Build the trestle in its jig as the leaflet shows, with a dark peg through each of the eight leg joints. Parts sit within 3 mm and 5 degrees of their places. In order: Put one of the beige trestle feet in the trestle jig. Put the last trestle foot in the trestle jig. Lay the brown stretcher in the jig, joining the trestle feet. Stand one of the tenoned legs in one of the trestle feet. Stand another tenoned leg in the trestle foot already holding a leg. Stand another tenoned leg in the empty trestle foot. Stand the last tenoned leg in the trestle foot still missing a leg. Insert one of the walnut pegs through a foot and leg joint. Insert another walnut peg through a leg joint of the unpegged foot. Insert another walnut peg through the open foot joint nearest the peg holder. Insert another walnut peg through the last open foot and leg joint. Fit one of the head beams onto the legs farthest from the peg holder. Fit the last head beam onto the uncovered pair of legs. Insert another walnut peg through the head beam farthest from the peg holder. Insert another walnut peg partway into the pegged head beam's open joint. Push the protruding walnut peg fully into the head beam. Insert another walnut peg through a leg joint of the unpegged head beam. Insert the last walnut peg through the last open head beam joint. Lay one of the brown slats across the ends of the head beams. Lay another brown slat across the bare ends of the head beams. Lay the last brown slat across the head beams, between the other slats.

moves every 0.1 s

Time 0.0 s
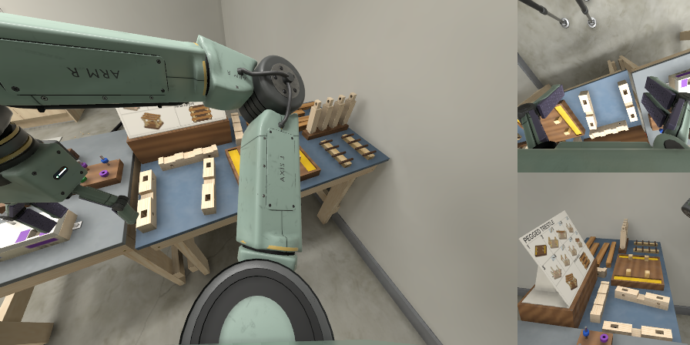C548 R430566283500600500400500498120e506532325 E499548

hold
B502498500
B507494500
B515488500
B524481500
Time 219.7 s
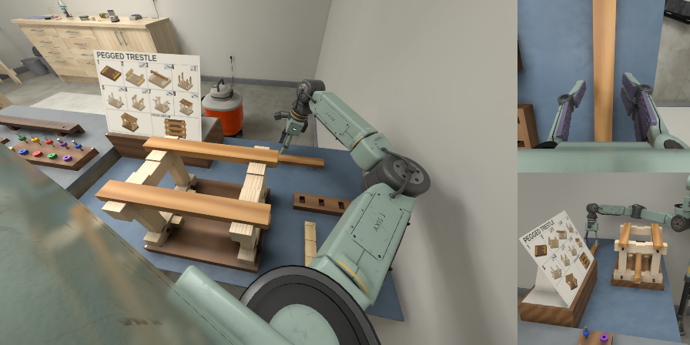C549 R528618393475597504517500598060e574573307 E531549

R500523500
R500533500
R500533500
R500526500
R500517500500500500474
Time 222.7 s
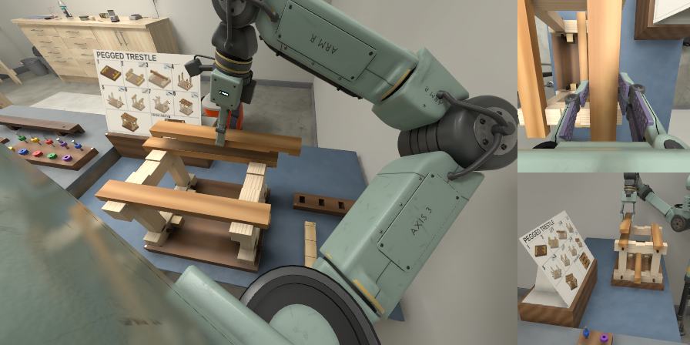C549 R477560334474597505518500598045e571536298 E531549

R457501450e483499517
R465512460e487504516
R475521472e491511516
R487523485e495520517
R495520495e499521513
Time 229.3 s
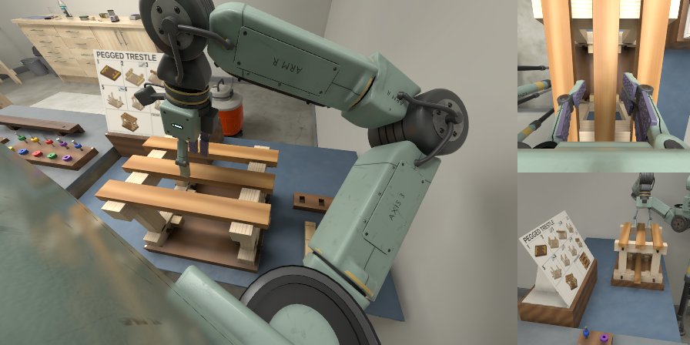C549 R463563317475597504518500598063e562537307 E531549

R497467484
R497476486
R498484489
R499493495
hold
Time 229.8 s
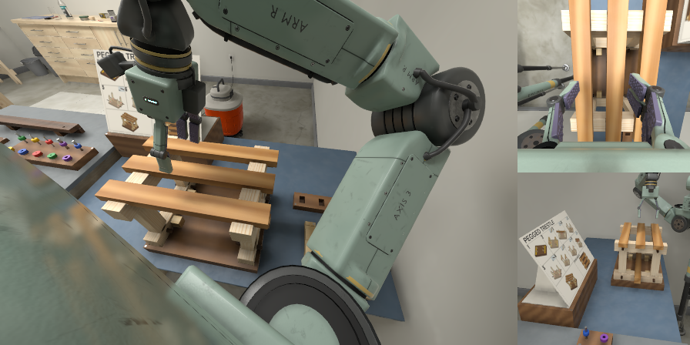C549 R462551311475597504518500598080e559530305 E531549

hold
hold
hold
hold
hold
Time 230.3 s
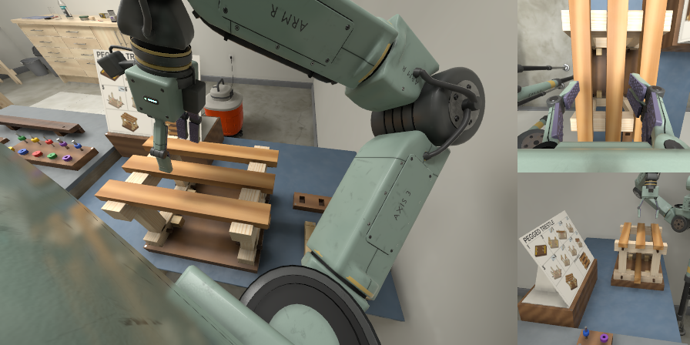C549 R462551311475597504518500598080e559530305 E531549

hold
hold
hold
hold
hold
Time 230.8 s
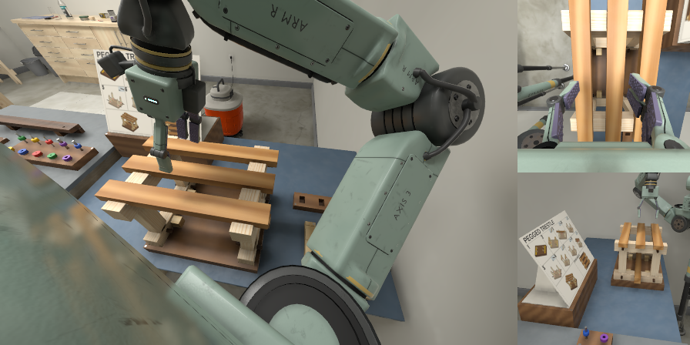C549 R462551311475597504518500598080e559530305 E531549

done
